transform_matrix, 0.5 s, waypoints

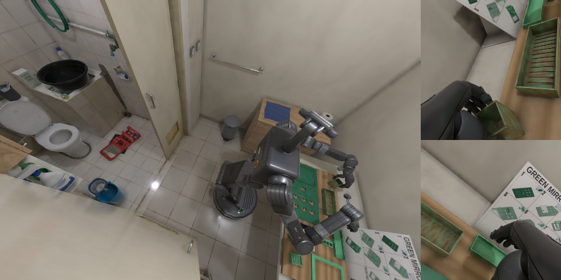R 524 -135 1015, 0 0 -100, 100 0 0, 92, tips 15 -7 125, 21 100 126, 4 101 125, -12 100 122, -28 99 105. L 623 188 932, 0 0 -100, -68 73 0, 49, tips 15 -15 124, 21 -79 126, 4 -78 126, -12 -79 122, -26 -82 111. Base. Camera -314 -500 1964, -12 53 -84, 93 35 9
right matrix: -0.002 1.000 -0.003 0.524 1.000 0.002 -0.001 -0.135 -0.001 -0.003 -1.000 1.015; gripper: 0.092; thumb: 0.015 -0.007 0.125; index: 0.021 0.100 0.126; middle: 0.004 0.101 0.125; ring: -0.012 0.100 0.122; little: -0.028 0.099 0.105
left matrix: -0.731 -0.683 0.000 0.623 -0.683 0.731 0.005 0.188 -0.004 0.003 -1.000 0.932; gripper: 0.049; thumb: 0.015 -0.015 0.124; index: 0.021 -0.079 0.126; middle: 0.004 -0.078 0.126; ring: -0.012 -0.079 0.122; little: -0.026 -0.082 0.111
base: 0.000 0.000 0.000

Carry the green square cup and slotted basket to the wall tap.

right matrix: -0.010 1.000 -0.005 0.567 1.000 0.010 -0.001 -0.006 0.000 -0.005 -1.000 0.953; gripper: 0.089; thumb: 0.015 -0.005 0.125; index: 0.021 0.099 0.125; middle: 0.004 0.099 0.125; ring: -0.013 0.100 0.122; little: -0.028 0.100 0.105
left matrix: -0.731 -0.683 0.001 0.623 -0.683 0.731 0.004 0.189 -0.003 0.003 -1.000 0.932; gripper: 0.030; thumb: 0.015 -0.026 0.123; index: 0.021 -0.071 0.124; middle: 0.004 -0.072 0.124; ring: -0.012 -0.069 0.122; little: -0.027 -0.090 0.109
